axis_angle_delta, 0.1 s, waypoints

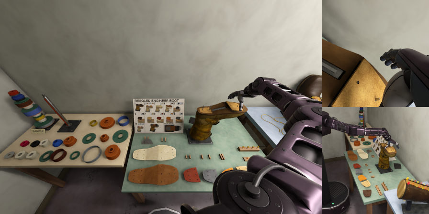R 344 -696 333, -7 1 -100, 85 -52 -6, 81, tips 13 -24 95, 18 103 96, 3 103 97, -10 103 93, -24 100 76. Base. Camera 123 -46 754, 66 -38 -65, -50 -87 0

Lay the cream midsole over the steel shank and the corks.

position: -0.9 0.5 3.0; rotation: 0.08 -0.96 0.28 0.7; gripper: 8.0; thumb: 0.0 0.0 -0.1; index: 0.0 0.0 0.0; middle: 0.0 0.0 0.0; ring: 0.0 0.0 0.1; little: 0.0 0.0 0.0
base: 0.0 0.0 0.0
